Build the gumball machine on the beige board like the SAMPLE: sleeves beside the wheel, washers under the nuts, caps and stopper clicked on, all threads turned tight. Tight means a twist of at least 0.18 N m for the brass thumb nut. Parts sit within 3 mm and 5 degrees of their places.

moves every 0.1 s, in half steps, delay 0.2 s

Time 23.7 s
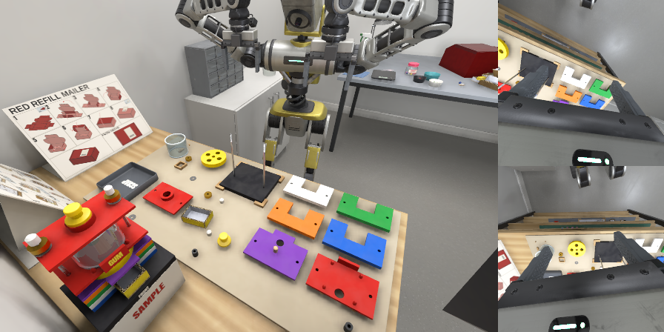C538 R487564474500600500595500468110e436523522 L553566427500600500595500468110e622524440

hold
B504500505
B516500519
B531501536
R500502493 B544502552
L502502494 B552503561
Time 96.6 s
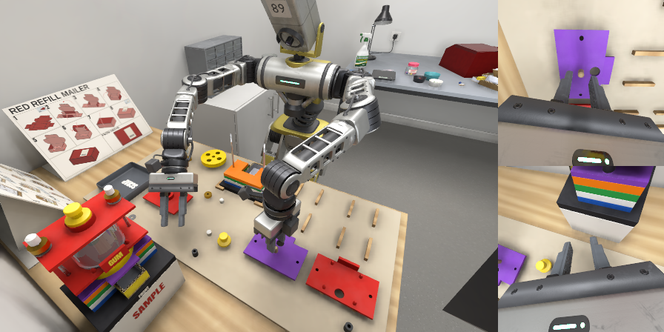C538 R445618340499571429400500502032e447573451 L510630334500600500568500573030e563567382

hold
L500514500
L501526498
L501530498
L500524500
L499516502
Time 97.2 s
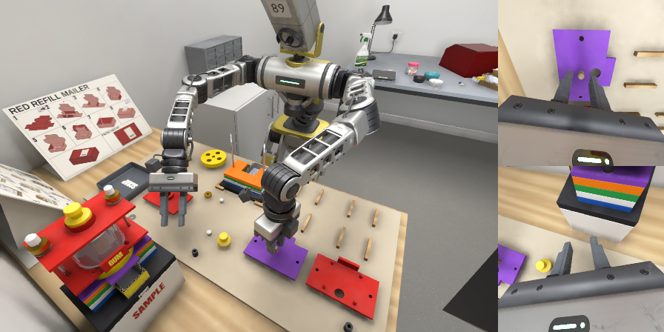C538 R445618340499571429400500502032e447573451 L510633334500600500568500573030e562568382

L500506500
hold
L500498500500498500477
hold
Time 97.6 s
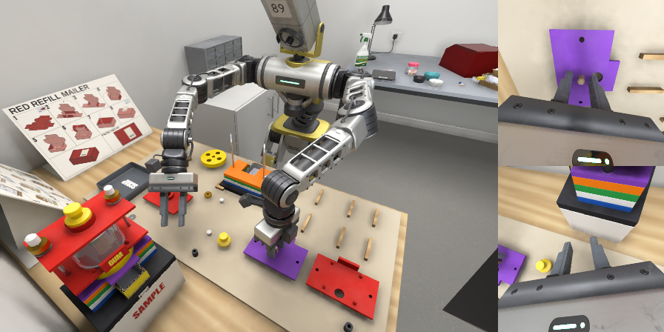C538 R445618340499571429400500502032e447573451 L510636334500600500569500573030e562570382

L500500500500500500500
hold
hold
hold
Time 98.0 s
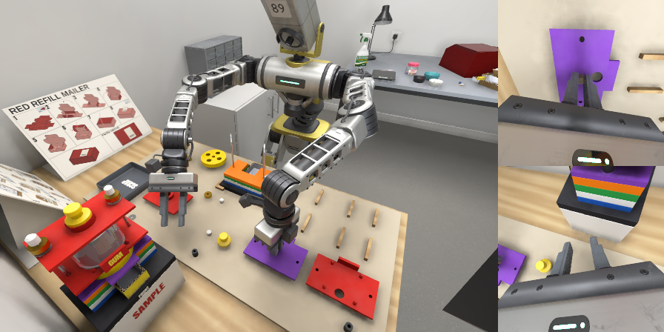C538 R445618340499571429400500502032e447573451 L510636334500600500568500573011e562570382

L500478500
L499454504
L494426525e517444500
L488410551
L482402569
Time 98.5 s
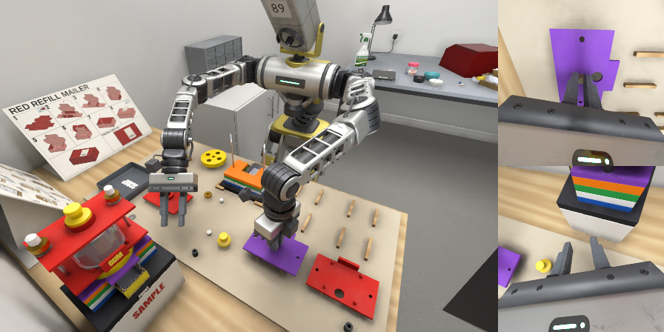C538 R445618340499571429400500502032e447573451 L510630335500600500568500573011e563567382

L480406577
L480406582
L478406583
L477408585
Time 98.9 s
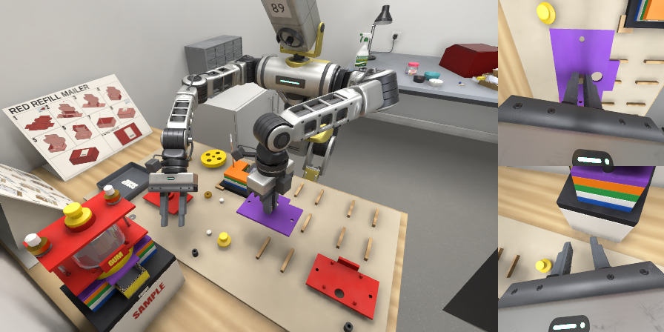C538 R445618340499571429400500502032e447573451 L506610349500600500568500573011e569552383

L475414588e496444529
L473428597
L472446609
L470472615
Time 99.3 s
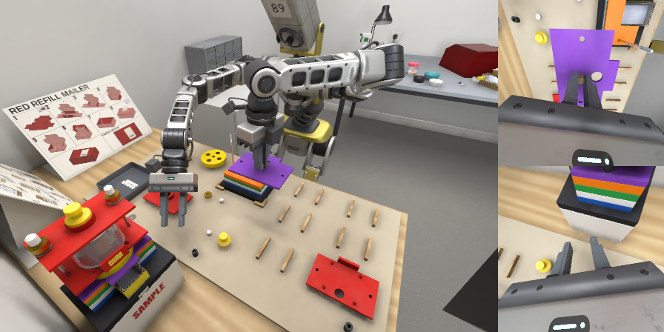C538 R445618340499571429400500502032e447573451 L501590368500600500568500573011e570540388

L470494612
L474508595
L480512575
L487518548
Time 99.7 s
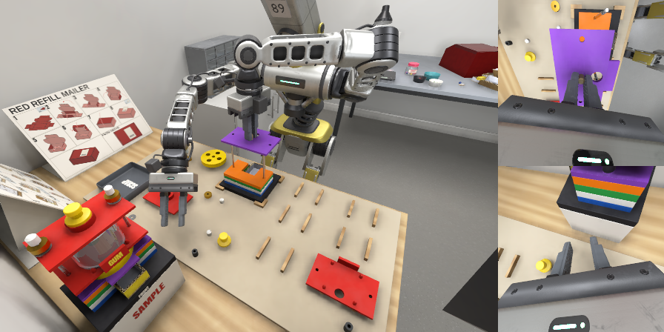C538 R445618340499571429400500502032e447573451 L494586392500600500568500573011e567533393

L493520527
L496514512e496496505
Le499494504
hold
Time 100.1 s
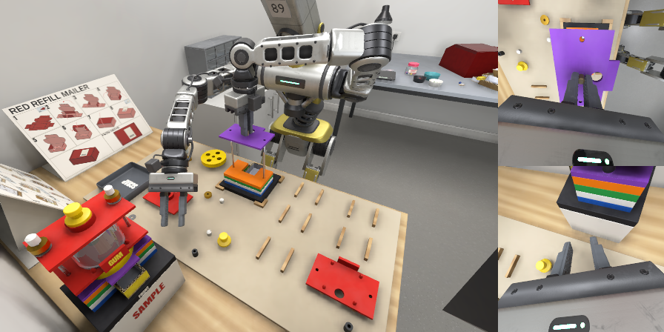C538 R445618340499571429400500502032e447573451 L492589401500600500568500573011e564532395

L501500498
hold
hold
L500504500
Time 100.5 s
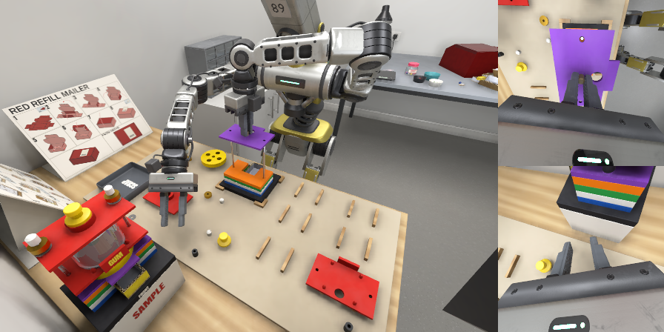C538 R445618340499571429400500502032e447573451 L492589401500600500568500573011e564531396

L501510498
L501518498
L500526500
L502530501
L500526500
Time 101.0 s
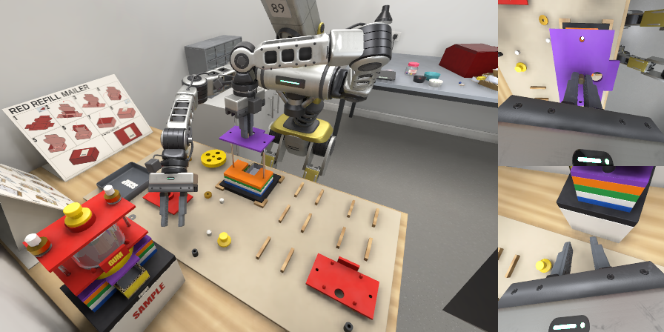C538 R445618340499571429400500502032e447573451 L492591401500600500568500573011e564532395

L500516500
hold
hold
hold
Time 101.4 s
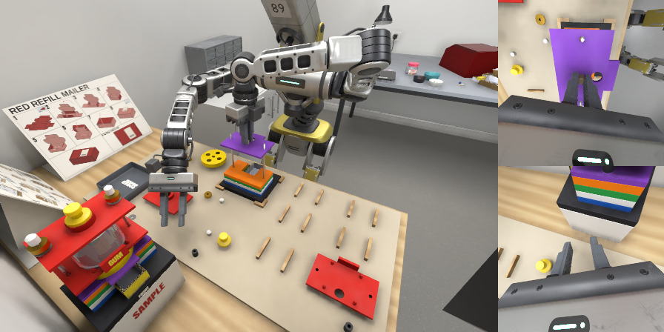C538 R445618340499571429400500502032e447573451 L492597401500600500568500573011e564534394

L500500500
L499504502
L499510502
L500516500
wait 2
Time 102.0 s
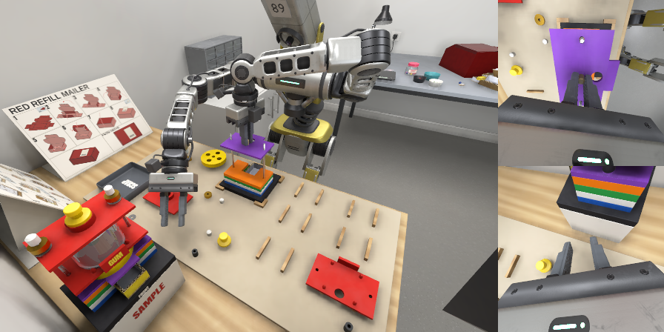C538 R445618340499571429400500502032e447573451 L492598401500600500568500573011e563534394

L500500500
hold
L500504500
L500522500
L500544500
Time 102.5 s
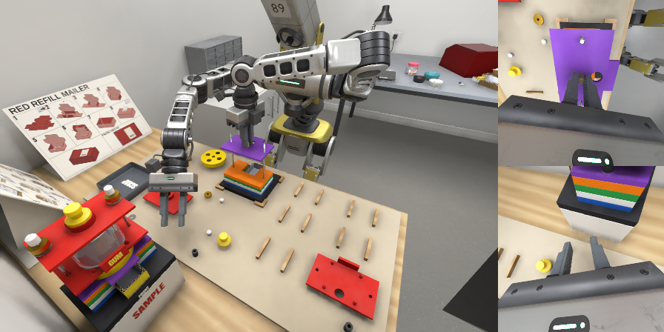C538 R445618340499571429400500502032e447573451 L492599401500600500568500573011e563535393

L500566500
L500578500
L500578500e486526492
L499566502
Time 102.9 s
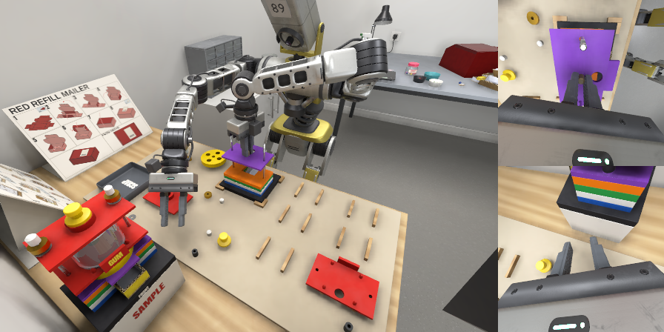C538 R445618340499571429400500502032e447573451 L492610401500600500568500573011e562538392

L499550502
L500534500
L501516498
hold
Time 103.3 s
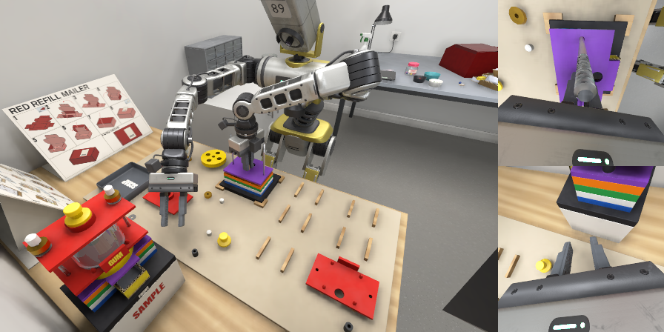C538 R445618340499571429400500502032e447573451 L492623401500600500568500573011e559544390

hold
L500502500500500500513
hold
hold
hold
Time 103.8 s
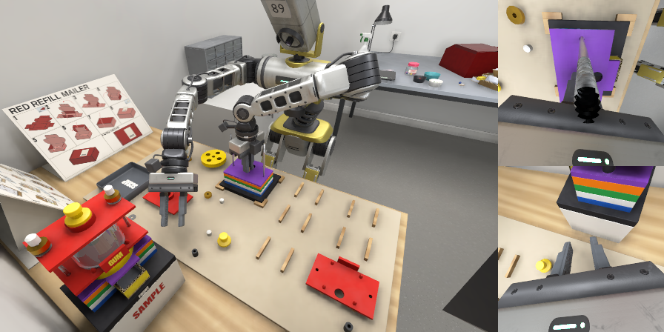C538 R445618340499571429400500502032e447573451 L492624401500600500568500573022e559545390

L500494500
L500474500
L500448500
L500414500
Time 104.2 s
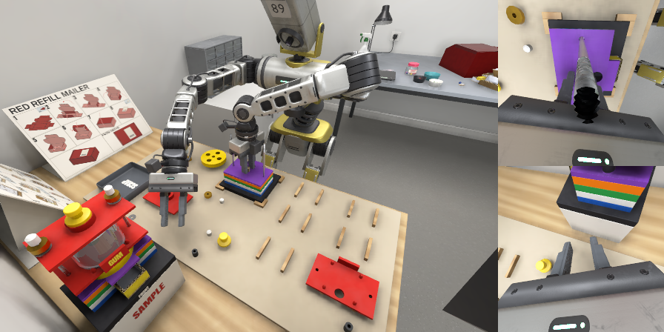C538 R445618340499571429400500502032e447573451 L492624401500600500568500573024e559545390

L500388500
L501372498500498500500e518448523
R502502501 L504372491500494500508e519450524
R511516496 L517396460500482507500e539464511
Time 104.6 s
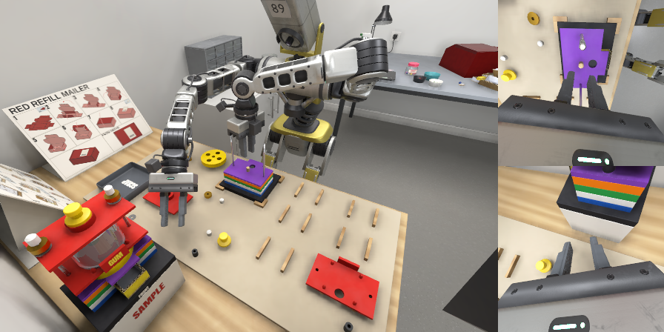C538 R445618340499571429400500502032e447573451 L492604401500600500568500573024e562538392

R522534487 L533434425498468513500
R538552476 L545488399497456518500
R546560472 L548532391499450519500
R539554477 L549556390497450520500
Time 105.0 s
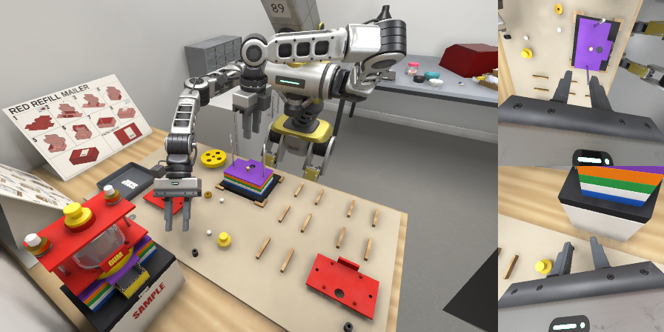C538 R449623338499571429400500502032e448575450 L497585390493600498554505584032e571530394

R527538483 L550558388496450519500
R513518492 L550556388496450519500e563532482
L550558388497450520500e555532486
L550556388497450520500
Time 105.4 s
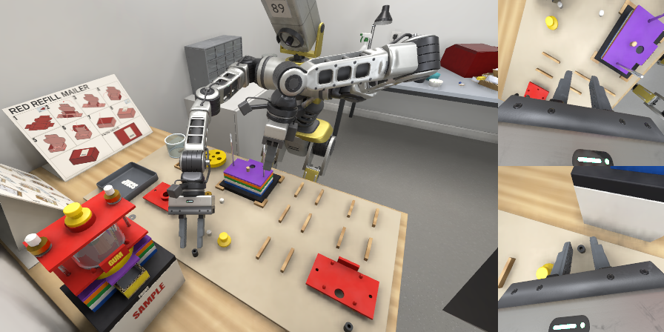C538 R456633334499571429400500502032e458581444 L507596366480598491518512597032e587536388

L550554388497450520500
L550556388496450519500e537550483
L551556386496448519500e532554484
R500502500 L553556385496448519500e521548488
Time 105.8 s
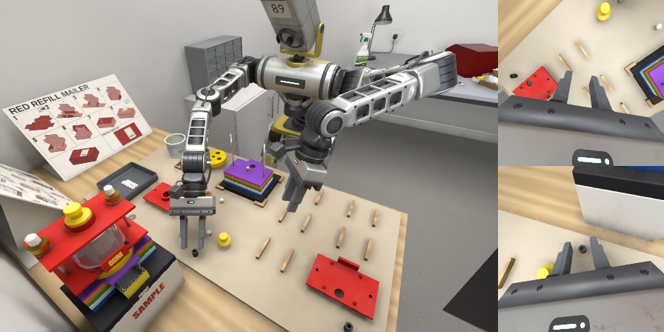C538 R456633334499571429400500502032e458582444 L518608342471594481480514597032e598544385

L553556385495450521500e510542490
L551554386495450521500
L553554388497450520500
L551552391497452520500
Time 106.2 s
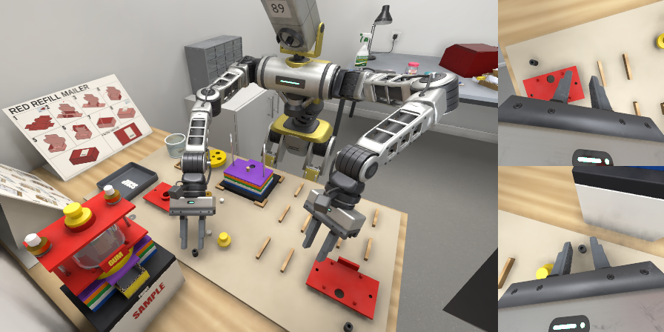C538 R456633334499571429400500502032e458582444 L530620318468588466443510582032e602555382

L546548400496456519500
L534536423495466514500
L521522448498476509500
L509510474499488504500
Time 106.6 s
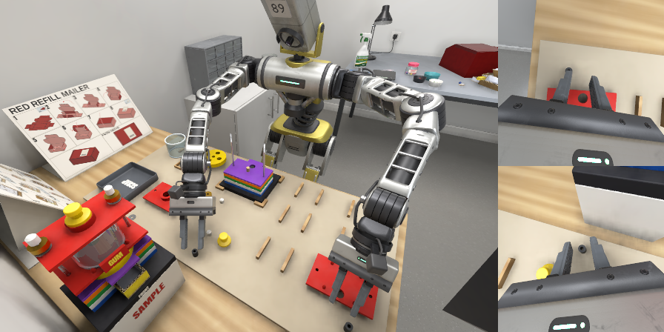C538 R456633334499571429400500502032e458582444 L541631296469583454418502558032e598566379

hold
hold
hold
hold
hold
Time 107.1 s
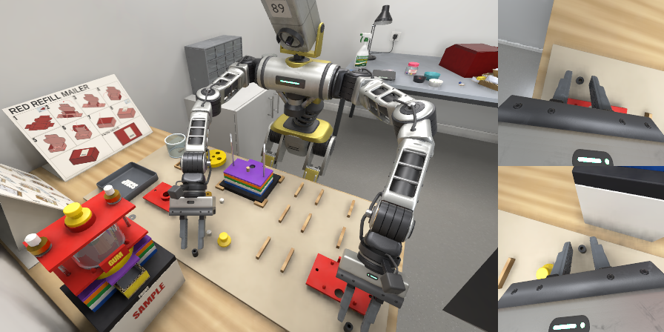C538 R456633334499571429400500502032e458582444 L543633291471582451414500551032e595570378

R502512501
R503526502
R503532502
R500526503
R499514502
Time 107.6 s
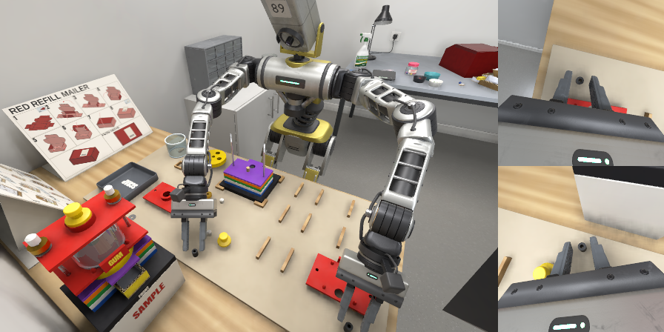C538 R457636334499571429400500502032e459583444 L543633291471582451414500551032e595570378

hold
R500500500
hold
R500500500500500500476
hold
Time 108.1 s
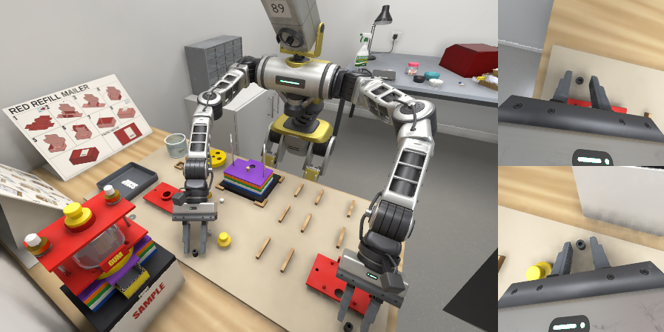C538 R457639334499571429400500502032e459585444 L543633291471582451414500551032e595570378

hold
hold
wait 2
R500478500
R502454504500498500500
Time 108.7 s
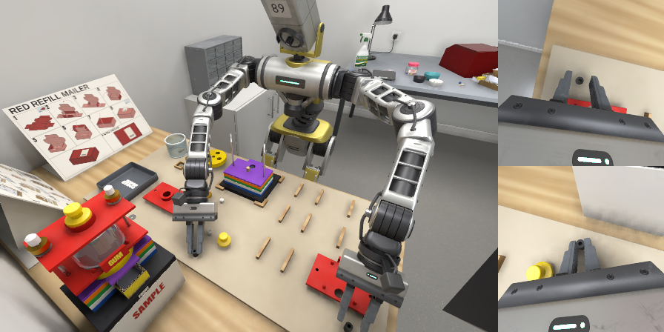C538 R457639334499571429400500502013e459585444 L543633291471582451414500551032e595570378

R505438526500494500500
R513436549500490500500e426434543 Le498500499
R516434569500486500500e420430558
R523430587501482498500e423432568
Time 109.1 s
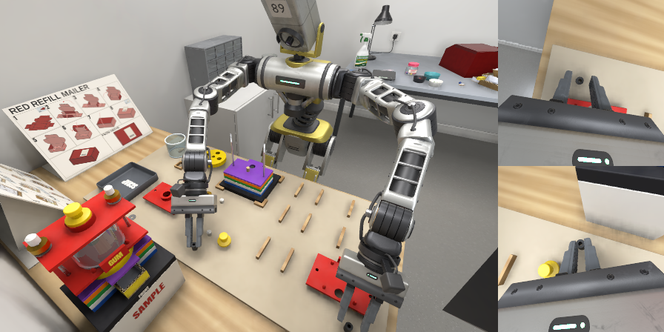C538 R457631336500571429400500500013e454579446 L543633291470582451414500551032e595570378

R527424599501480498500
R527422605501478498500
R529422606502478501500
R530422604502478501500
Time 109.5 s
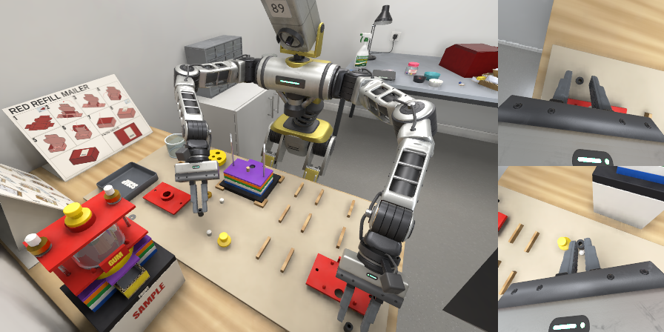C538 R461618351507570429400500490013e437564461 L543633291471582451414500552032e595570378

R530422604501478498500
R529422606501478498500
R529426609501478498500e476472587
R531434613501478498500
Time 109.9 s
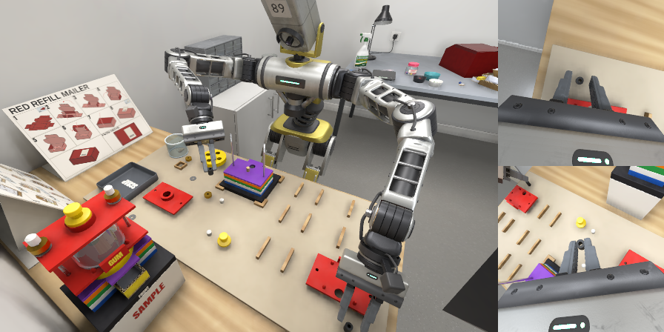C538 R467599376519570431404500473013e427556479 L543633291470582451414500552032e595570378

R531454613502478501500
R527482605502480501500
R523506587501482498500
R515520553501488498500
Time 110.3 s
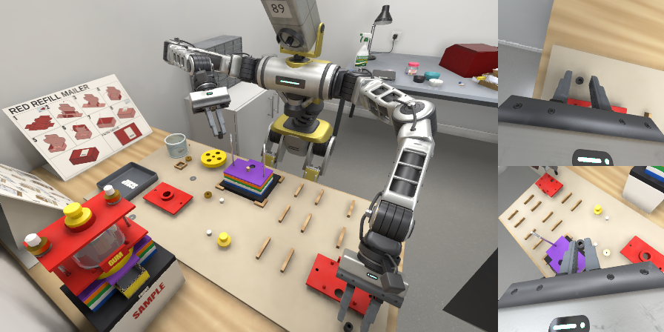C538 R474586399529570435409500459013e422552497 L543633291470582451414500552032e595570378

R507524528
R503514510
hold
hold
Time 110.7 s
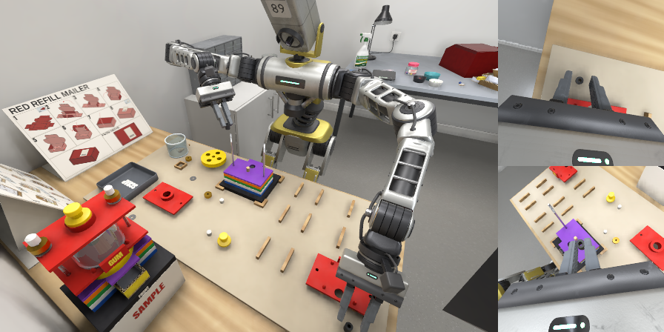C538 R477589412534571438413500452013e420556507 L543633291471582451414500551032e595570378

R507502488
R514502478
R510504483
R503504492
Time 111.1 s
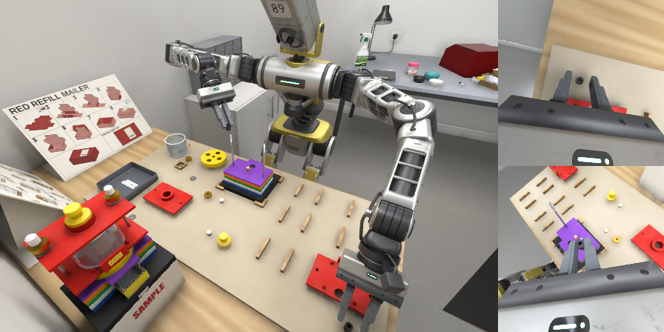C538 R478589412534571438413500451013e420556506 L543633291471582451414500551032e595570378

R500506500
R500508500
R500514500
R499522502
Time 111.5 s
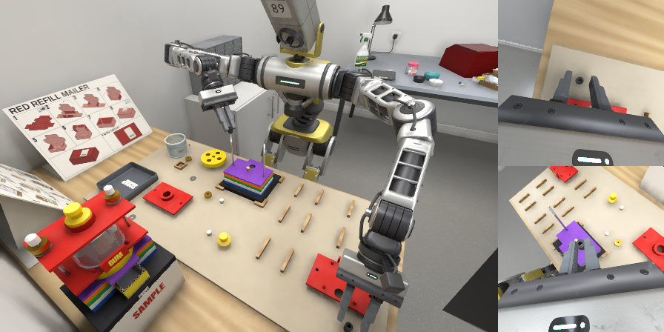C538 R479590410534571438413500451013e420556503 L543633291471582451414500551032e595570378

R499534502
R499546502e498508496
R499556502e499506492
R500556500e501508486
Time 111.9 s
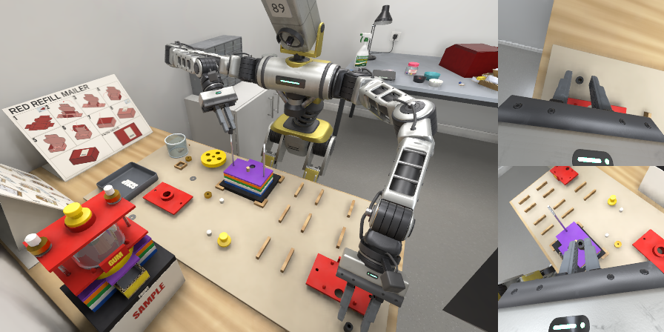C538 R479591409535568436413499452013e420557505 L543633291470582451414500551032e595570378

R500556500e500510483
Re501504488
R503500500
hold
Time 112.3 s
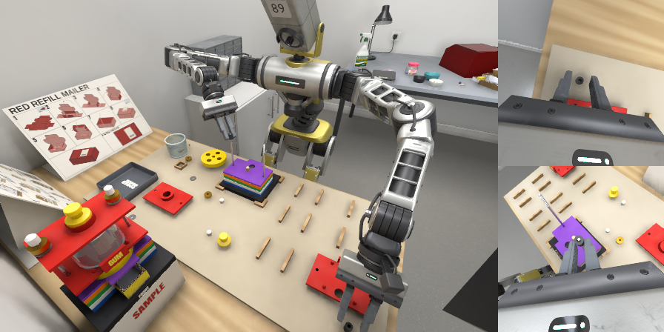C538 R479599410534571438412501452013e420559504 L543634291471582451414500551032e595570378

R503502500 L500504500
R503520500 L500514500
R503542500 L499524502
R501564498 L499530502
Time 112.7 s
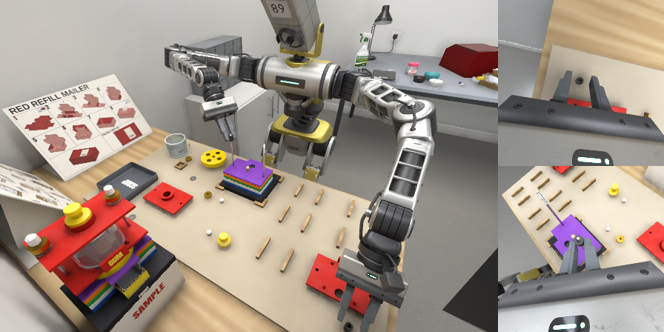C538 R479599410534571438412500452013e420559503 L543633291471582451414500551032e595570378

R502596501e497530483 L500530500
R502592497e497526483 L498520499
R502564501 L499502502
R502548501
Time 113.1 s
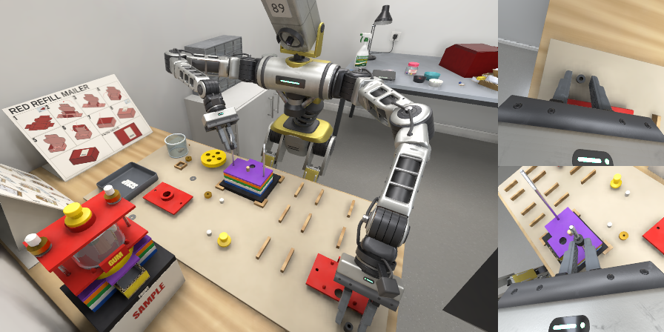C538 R479611409535571438413500452013e419564502 L543639291471582451414500551032e594573378

R502534501
R502516501
hold
hold
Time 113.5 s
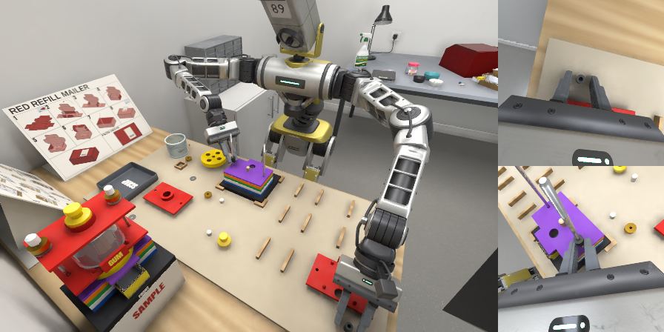C538 R479622409534571438412500452013e419568500 L543639291471582451414500551032e594573378

L500500500500500500476
hold
hold
hold
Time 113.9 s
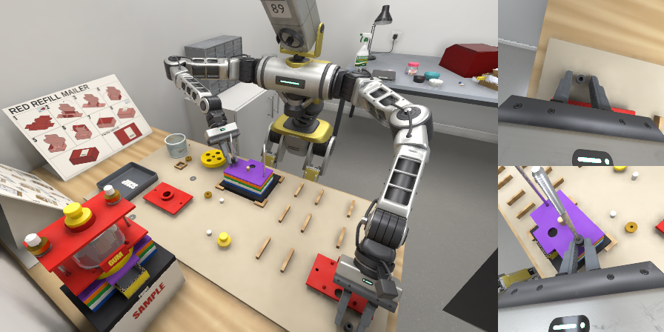C538 R479623409534571438412500452013e419568500 L543639291471582451414500551017e594573378

hold
hold
R502500501500498500513
hold
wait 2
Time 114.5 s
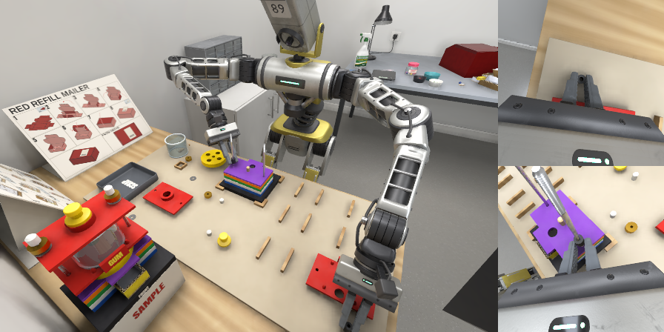C538 R479623410535571438413500451026e419568500 L543639291471582451414500551013e594573378

R498488499 L500488500
R498466499 L500464503
R498436499 L491442526500508500500
R500406500e504454515 L477434568500520500500
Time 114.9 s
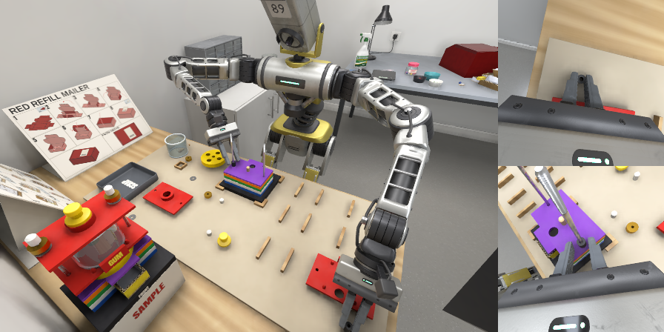C538 R479622410535571439413500451026e419568500 L543639291471582451414500551013e594572378

R500384500 L465436601500530500500
R500376500 L461440618500534500500e572464523
R499378502502500501540 L456444624503536500500e562476523
R496386505505498504540 L456446627502538501500e546472522
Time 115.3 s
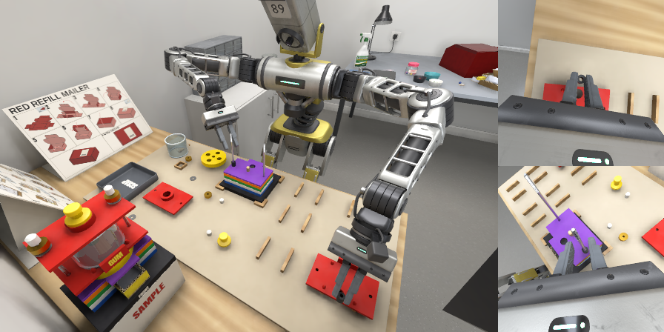C538 R479604410535571438413500451026e420560503 L538626304465582454421500562013e604562381

R486440519513494509540 L456446627502538501500e539476521
R470526537526488519540 L458448625501538498500e530482517
R459592549534484528540 L458448625501538498500e519482514
R452618554537482530515 L456448627502538501500e513480512
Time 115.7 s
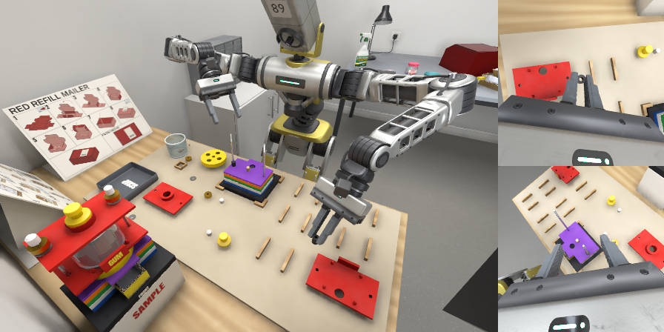C538 R478582412533575442414499449066e422551504 L529614330454582466441500580013e616556385

R453620557537482530500 L458446628502538501500
R453616557537482530500 L459446626501538498500
R454612556539482528500 L458448628501538498500
R455606554537484527500 L458448625502536501500
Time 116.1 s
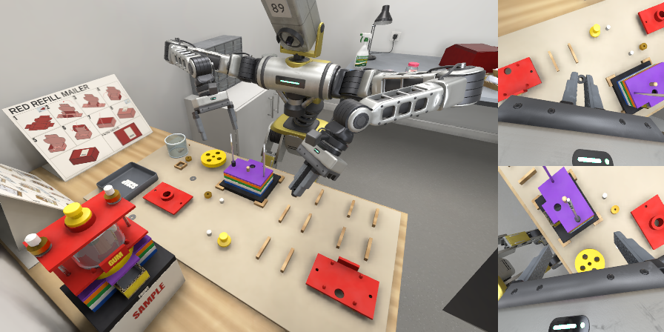C538 R468604423521592468421497438110e421554503 L520602357446582479464500593013e619552388

R462588544529486524500 L462452616502534501500e476468502
R472562531521490518500 L469462596503530500500
R484534518512496511500 L477478572501522498500
R494514505505498504500 L486498547500514500500
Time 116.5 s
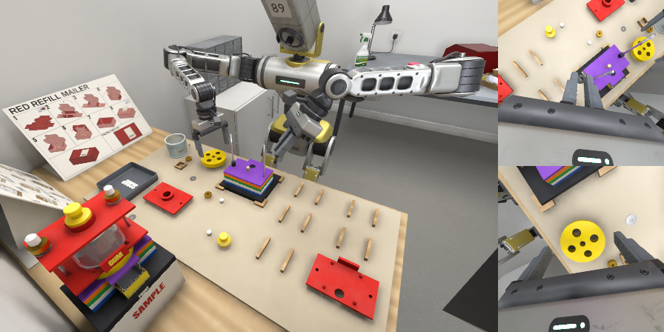C538 R459626434505600494430499429110e420559498 L512591383443582494490500599013e616546389

R500502500 L491506526
L496504509502502501500
hold
hold
